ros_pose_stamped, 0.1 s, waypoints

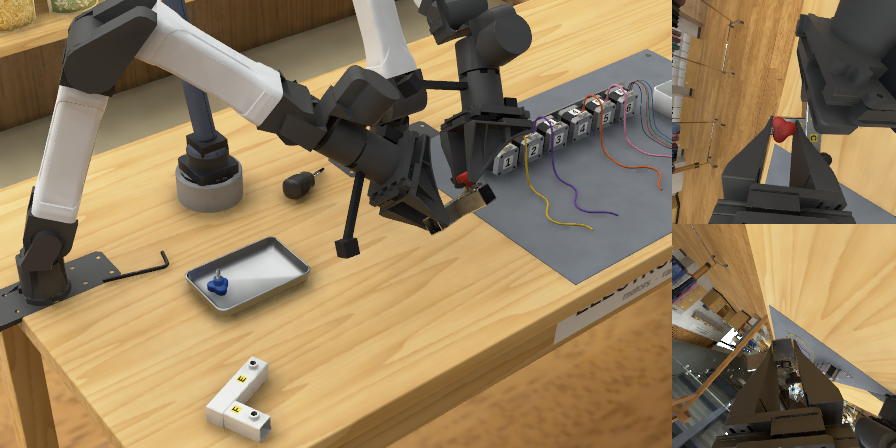R 354 136 100, 42 71 -57, -68 -17 -71, 25. L 352 184 153, 65 -37 -66, -72 -5 -69, 28. Camera 1216 -700 986, -63 49 -60, 60 80 2
right_pose: {position: {x: 0.3538, y: 0.1356, z: 0.0996}, orientation: {x: -0.765, y: 0.448, z: -0.003, w: 0.462}}
right_gripper: {position: 0.0246}
left_pose: {position: {x: 0.3525, y: 0.1836, z: 0.1531}, orientation: {x: -0.610, y: 0.678, z: -0.390, w: 0.130}}
left_gripper: {position: 0.0278}

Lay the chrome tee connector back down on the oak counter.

right_pose: {position: {x: 0.3536, y: 0.1358, z: 0.0997}, orientation: {x: -0.766, y: 0.448, z: -0.002, w: 0.461}}
right_gripper: {position: 0.0155}
left_pose: {position: {x: 0.3511, y: 0.1845, z: 0.1526}, orientation: {x: -0.530, y: 0.772, z: -0.323, w: 0.135}}
left_gripper: {position: 0.0182}
